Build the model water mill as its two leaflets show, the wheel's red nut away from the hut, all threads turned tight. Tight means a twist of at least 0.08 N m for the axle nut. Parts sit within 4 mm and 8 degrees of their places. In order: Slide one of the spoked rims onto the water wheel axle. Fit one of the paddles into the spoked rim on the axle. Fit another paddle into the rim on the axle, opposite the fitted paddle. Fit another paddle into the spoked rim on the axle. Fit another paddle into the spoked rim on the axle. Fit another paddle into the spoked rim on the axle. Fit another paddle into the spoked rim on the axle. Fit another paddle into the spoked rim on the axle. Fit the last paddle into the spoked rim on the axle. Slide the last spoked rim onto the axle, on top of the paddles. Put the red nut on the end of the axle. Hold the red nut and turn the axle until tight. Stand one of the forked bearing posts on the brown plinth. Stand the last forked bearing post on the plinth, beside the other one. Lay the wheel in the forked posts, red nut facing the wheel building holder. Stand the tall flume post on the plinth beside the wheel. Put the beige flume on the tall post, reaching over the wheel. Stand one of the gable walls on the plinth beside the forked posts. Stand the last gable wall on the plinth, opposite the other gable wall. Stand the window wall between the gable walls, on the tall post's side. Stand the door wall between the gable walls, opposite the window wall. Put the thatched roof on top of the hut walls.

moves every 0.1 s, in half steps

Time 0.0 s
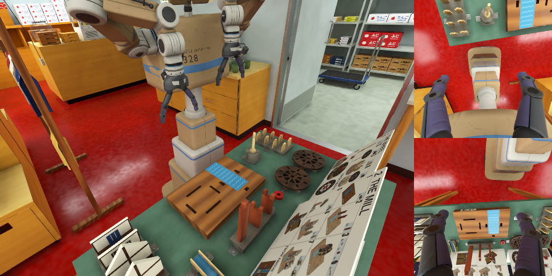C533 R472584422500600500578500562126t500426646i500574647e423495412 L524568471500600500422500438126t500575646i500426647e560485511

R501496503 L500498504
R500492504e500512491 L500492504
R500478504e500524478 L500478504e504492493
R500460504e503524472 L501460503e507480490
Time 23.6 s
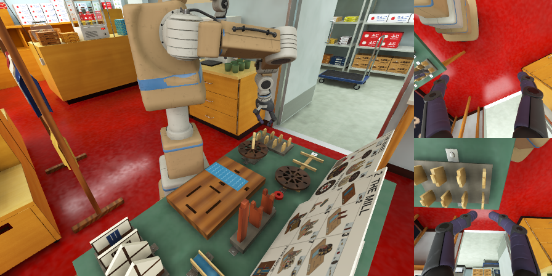C533 R569627474518597519429500571021t500481646i500519647e554529415 L518559555500600500473500596126t500575646i500426647e473476582

R499512497
R500526496
R498536495
R499536497
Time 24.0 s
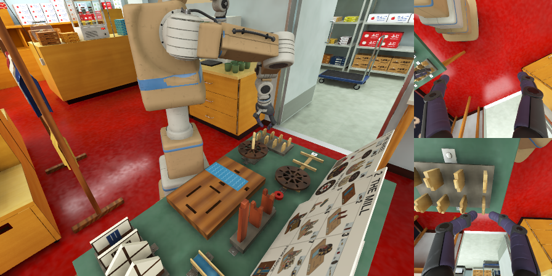C533 R569633474518597518430500571021t500481646i500519647e553532416 L518559555500600500473500596126t500575646i500426647e473476582

R499534497
R499530497t500505500i500494500
R497516496
R497504496500500500500t500505500i500494500
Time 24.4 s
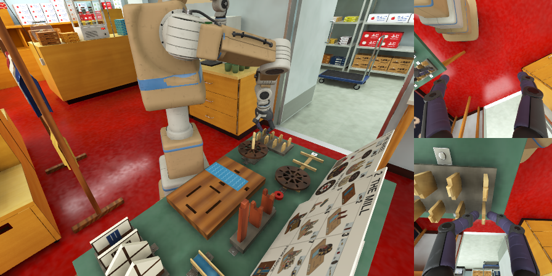C533 R569638474518597518429500571012t500486646i500514647e552537417 L518559555500600500473500596126t500575646i500426647e473476582

Rt500505500i500494500
Rt500505500i500494500
Rt500505500i500494500
Rt500501500i500498499
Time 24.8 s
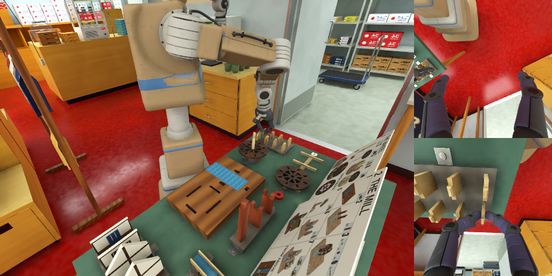C533 R569638473518597518429500571003t500490647i500510648e552537417 L518559555500600500473500596126t500575646i500426647e473476582

Rt500505497i500491495
Rt500510495i500483491
Rt500514493i500479489
hold
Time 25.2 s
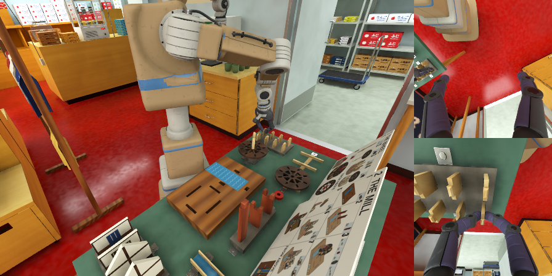C533 R569638473518597518429500571000t500491645i500508646e552537417 L518559555500600500473500596126t500575646i500426647e473476582

hold
R499494497
R499484497
R497470496
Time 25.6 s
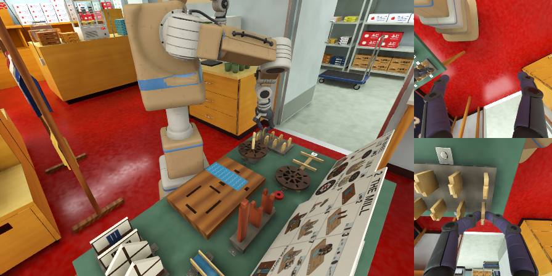C533 R569636474518597518429500571000t500491645i500508646e552536417 L518559555500600500473500596126t500575646i500426647e473476582

R496458495
R493450492
R481438476e517450480
R466428457e521442464
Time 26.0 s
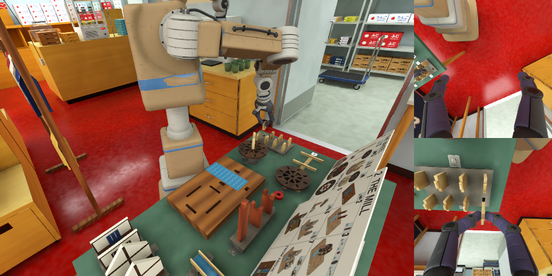C533 R567625471519596519429500571000t500491645i500508646e555529413 L518559555500600500473500596126t500575646i500426647e473476582

R441434437e520454449
R422450425e515472447
R410466421e509482457
R401474421e506486471
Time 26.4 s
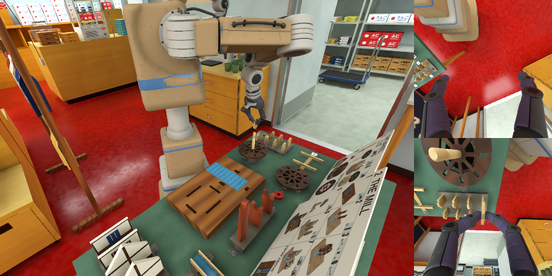C533 R550615456519596519429500571000t500491645i500508646e558521402 L518559554500600500473500596126t500575646i500426647e473476582

R407482419
R417490413
R443504402
R475520394
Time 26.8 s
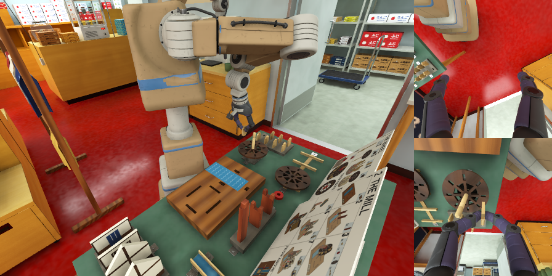C533 R536615438519596519429500571000t500491645i500508646e559521396 L518559555500600500473500596126t500575646i500426647e473476582

R498530402
R507534418
R506532451
R502528479
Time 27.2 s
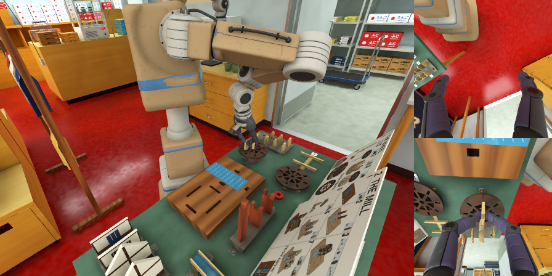C533 R537622424518597518429500571000t500491645i500508646e557529375 L518559554500600500473500596126t500575646i500426647e473476582

R500518496
hold
hold
R498498499
hold
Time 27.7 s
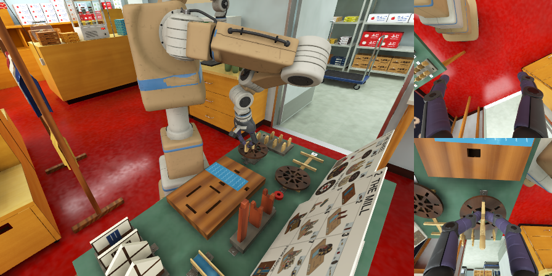C533 R538624424518597518429500571000t500491645i500508646e556531372 L518559555500600500473500596126t500575646i500426647e473476582

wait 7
R497498501
hold
hold
hold
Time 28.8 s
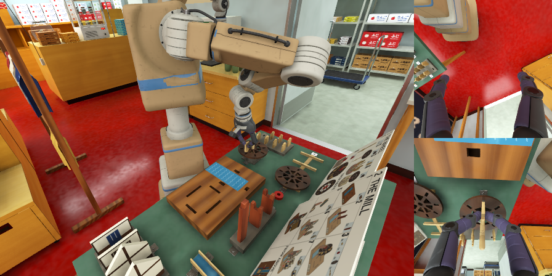C533 R538624424518597518429500571000t500491645i500508646e556531373 L518559554500600500473500596126t500575646i500426647e473476582

R496502498500498500500
R494504499
R494506499500498500500
R496506498
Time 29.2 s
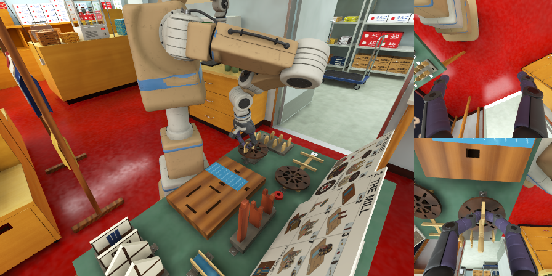C533 R537625424518597518429500570000t500491645i500508646e555532372 L518559554500600500473500596126t500575646i500426647e473476582

R498506499
R498506499e500500500
R498506499
R498504499
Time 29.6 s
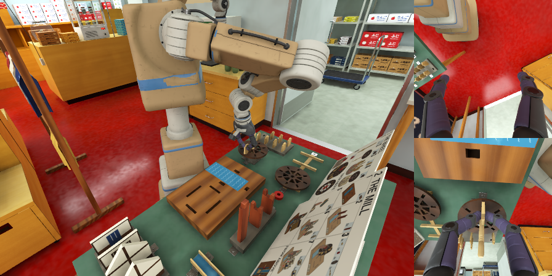C533 R537627424518597518428500570000t500491645i500508646e555533372 L518559554500600500473500596126t500575646i500426647e473476582

R498504499
R498502499
R498500499
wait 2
Rt500507497i500490496
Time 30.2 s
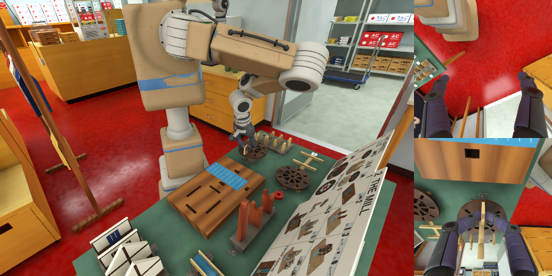C533 R537628424518597518428500570000t500491645i500508646e555534372 L518559554500600500473500596126t500575646i500426647e473476582

Rt500499500i500499500
Rt500498500i500502500
Rt500496500i500504500
Rt500492500i500509500
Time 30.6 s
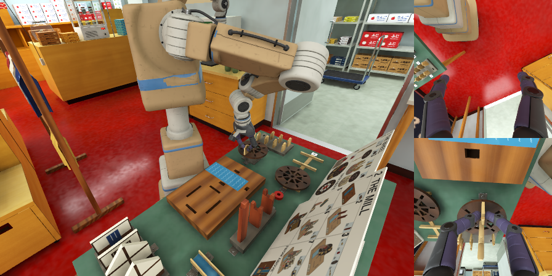C533 R537628424518597518428500570006t500488646i500511647e555534372 L518559554500600500473500596126t500575646i500426647e473476582

Rt500492500i500509500
Rt500495500i500506500
Ri500502500
R498486499
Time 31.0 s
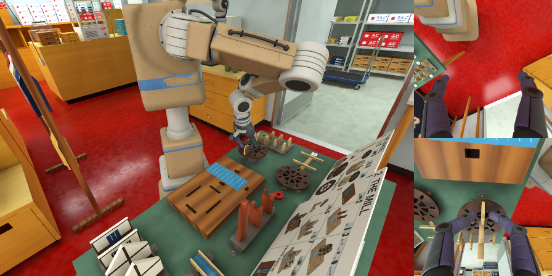C533 R537628424518597518428500570021t500481646i500518647e555534372 L518559554500600500473500596126t500575646i500426647e473476582

R498466499
R499446502
R501432503
R511424513
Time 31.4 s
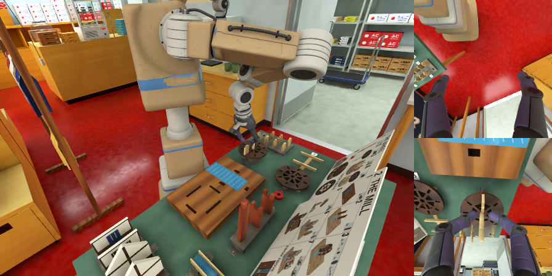C533 R537618424518597519428499570021t500481646i500518647e557526374 L518559554500600500473500596126t500575646i500426647e473476582

R527422526
R538436547
R546460572e506452553
R547490590
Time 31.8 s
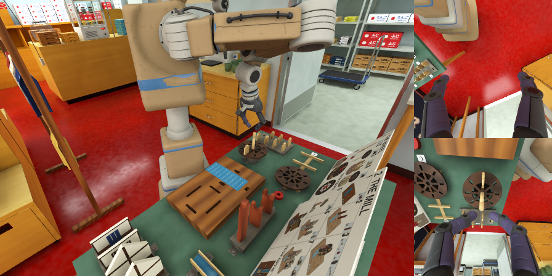C533 R545606433518597518429500570021t500481646i500518647e559512382 L518559554500600500473500596126t500575646i500426647e473476582

R548516602
R543538599501502498500
R538554595
R532562580
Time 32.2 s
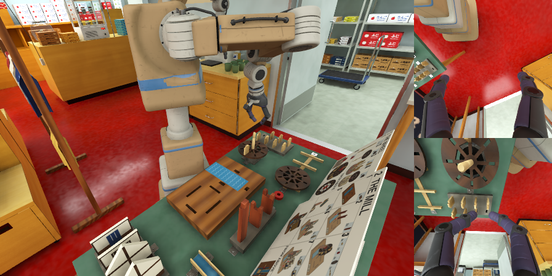C533 R555613454518597518429500571021t500481646i500518647e559518398 L519559555500600500473500596126t500575646i500426647e473476582

R527564564
R520556540e487540541
R509546516
R502530501
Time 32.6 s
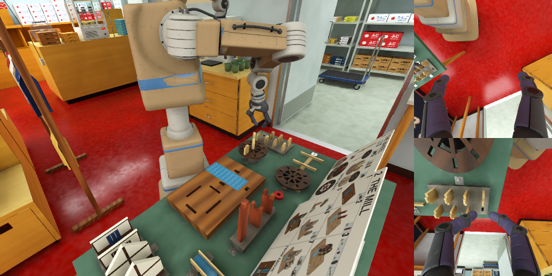C533 R560625464518597518429500571021t500481646i500518647e557526408 L518559555500600500473500596126t500575646i500426647e473476582

R498514495
R500504496
hold
hold
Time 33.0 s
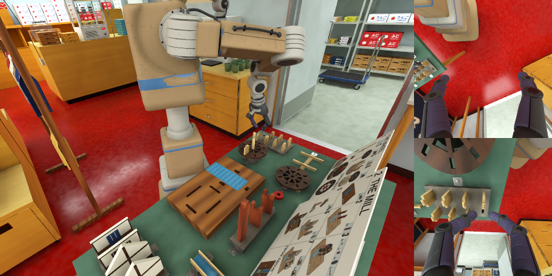C533 R560627464518597518429500571021t500481646i500518647e556528407 L518559555500600500473500596126t500575646i500426647e473476582

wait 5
R497498496
hold
hold
hold
R499512497500502500500
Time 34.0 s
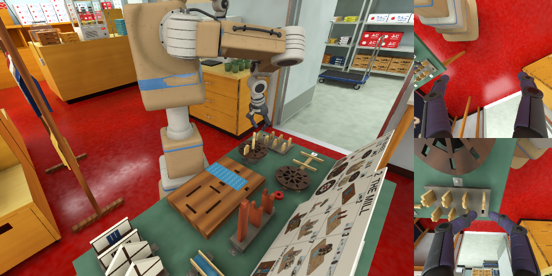C533 R560627464519597518429500571021t500481646i500518647e557528407 L518559555500600500473500596126t500575646i500426647e473476582

R498526499
R498534499
R498534499
R497534496
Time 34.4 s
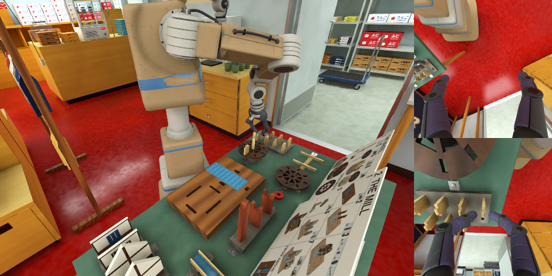C533 R560635464519597518430500571021t500481646i500518647e555533408 L518559555500600500473500596126t500575646i500426647e473476582

R497530496t500504500i500495500
R497518496
Rt500504500i500495500
Rt500504501i500495500
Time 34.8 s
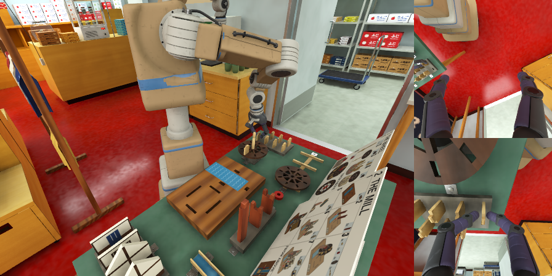C533 R560638464519597518430500571012t500485646i500513647e554537409 L518559555500600500473500596126t500575646i500426647e473476582

Rt500504501i500495500
Rt500505500i500495500
Rt500506500i500494500
Rt500504500i500497500
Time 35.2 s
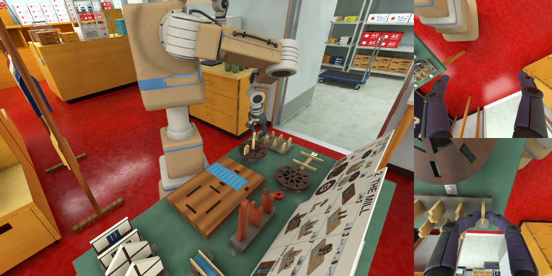C533 R560638464519597518430500571003t500490647i500510648e554537409 L518559555500600500473500596126t500575646i500426647e473476582

Rt500505497i500491496
Rt500510494i500484491
Rt500514493i500478488
Rt500514493i500480489
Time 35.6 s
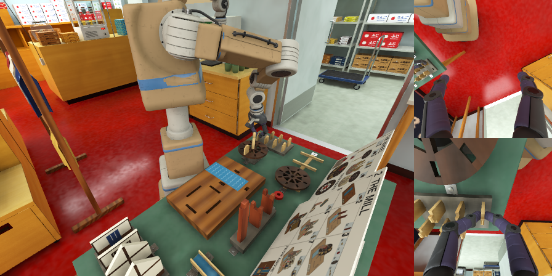C533 R560638464519597518430500571000t500491646i500508646e554537409 L518559555500600500473500596126t500575646i500426647e473476582

R498496499
R498482499
R499466497
R498454487
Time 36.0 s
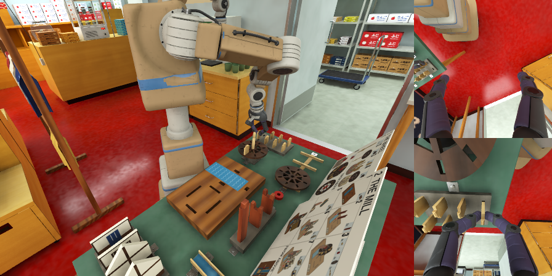C533 R559634464519597518430500571000t500491646i500508646e555535408 L518559555500600500473500596126t500575646i500426647e473476582

R495444475e515460476
R488434446e520450449
R482432418e518444431
R481454404
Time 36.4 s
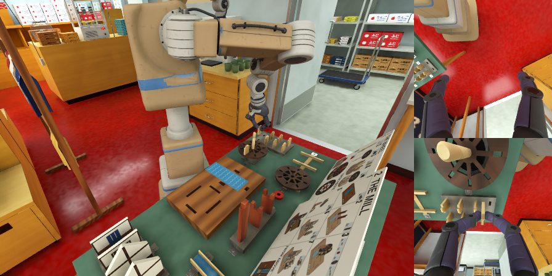C533 R557621452519596519430500571000t500491646i500508646e559525398 L518559555500600500473500596126t500575646i500426647e473476582

R481484411
R486508441
R493522471
R497518492
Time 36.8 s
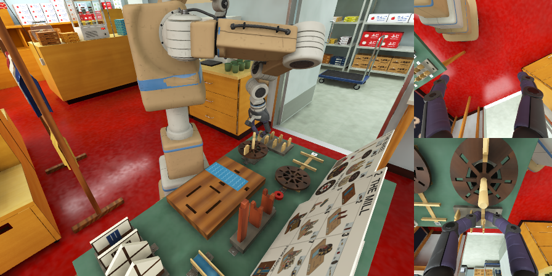C533 R555624441519597518430500571000t500491646i500508646e559525387 L518559554500600500473500596126t500575646i500426647e473476582

hold
R496500498
hold
hold
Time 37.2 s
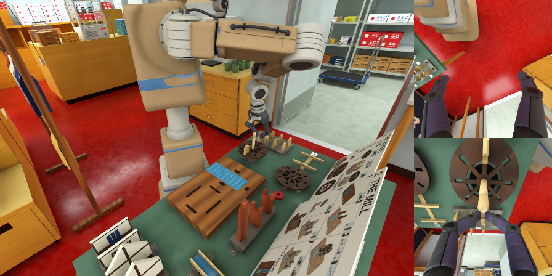C533 R555624441519597518430500571000t500491646i500508646e559525387 L518559555500600500473500596126t500575646i500426647e473476582

hold
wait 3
R497500496
R496502495
R497504496
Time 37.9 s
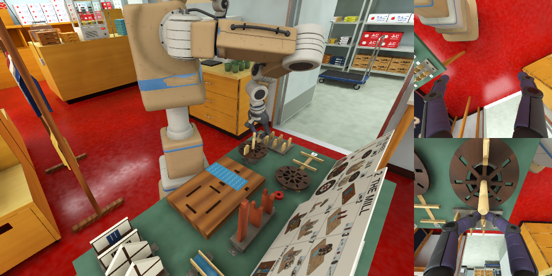C533 R554625441519597518430500571000t500491646i500508646e559526387 L518559555500600500473500596126t500575646i500426647e473476582

R499504497
R499506497
R498506499
R498506499
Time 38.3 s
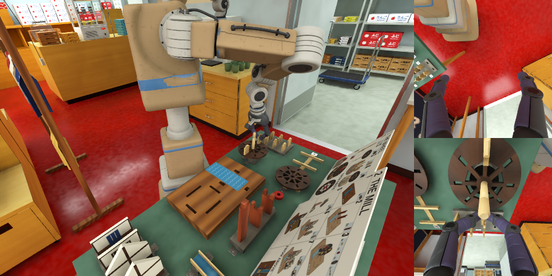C533 R555626441519597518430500571000t500491646i500508646e558527386 L518559555500600500473500596126t500575646i500426647e473476582

R496506498
R496504498
R498502499
hold
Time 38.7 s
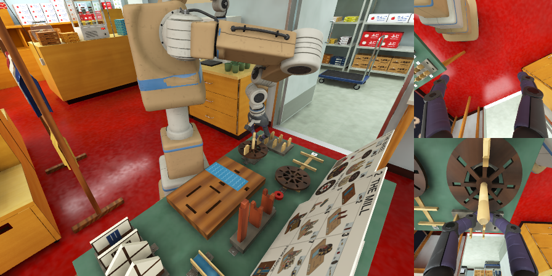C533 R554628441519597518430500571000t500491646i500508646e558528387 L518559555500600500473500596126t500575646i500426647e473476582

hold
R499498497
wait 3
Rt500507497i500489495
Rt500499500i500499500
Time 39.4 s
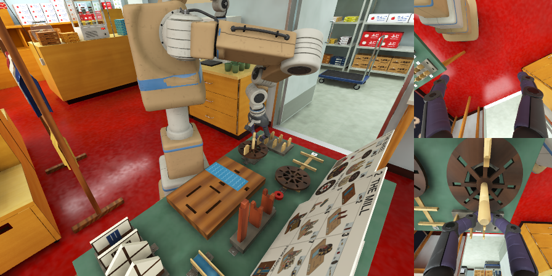C533 R555628441519597518430500571001t500491646i500508646e558528386 L518559555500600500473500596126t500575646i500426647e473476582

Rt500498500i500502500
Rt500496500i500504500
Rt500492500i500510500
Rt500492500i500509500
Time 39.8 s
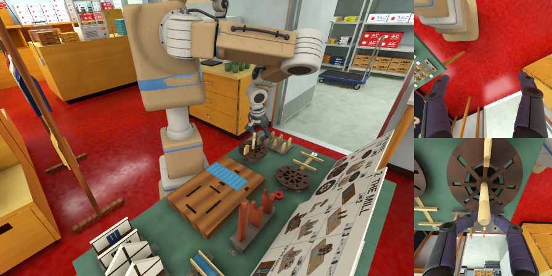C533 R555628441519597518430500571011t500485646i500513647e558528386 L518559555500600500473500596126t500575646i500426647e473476582

Rt500495500i500506500
Rt500499500
R498486499
R498466499
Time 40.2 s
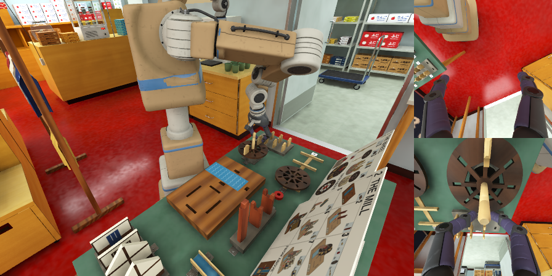C533 R555627441519597518430500571021t500481646i500519647e558528386 L518559555500600500473500596126t500575646i500426647e473476582

R501452503
R505452507
R523460526
R548472550e500476543
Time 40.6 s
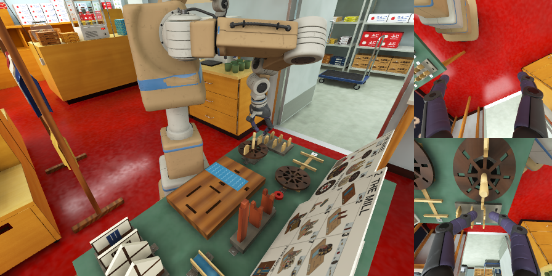C533 R557618443519597518430500571021t500481646i500519647e559521387 L518559554500600500473500596126t500575646i500426647e473476582

R567488574e499488563
R575506585e495504574
R570520582
R556532566
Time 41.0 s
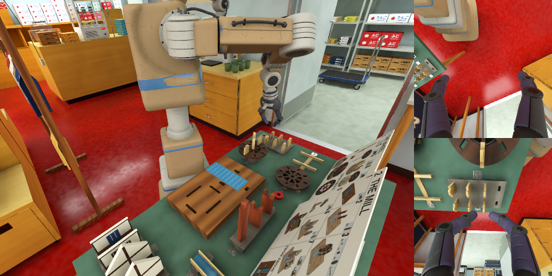C533 R572619460518597518430500571021t500481646i500519647e558521402 L519559555500600500473500596126t500575646i500426647e473476582

R538536543
R518536518
R504526502
R499514497
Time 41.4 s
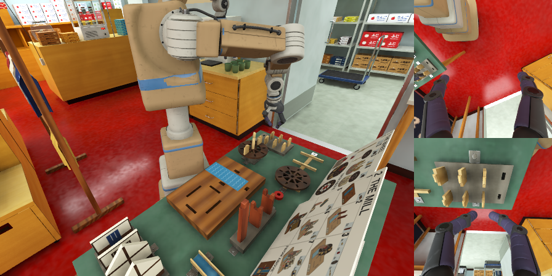C533 R577626466518597518430500571021t500481646i500519647e556527409 L518559555500600500473500596126t500575646i500426647e473476582

hold
hold
hold
hold
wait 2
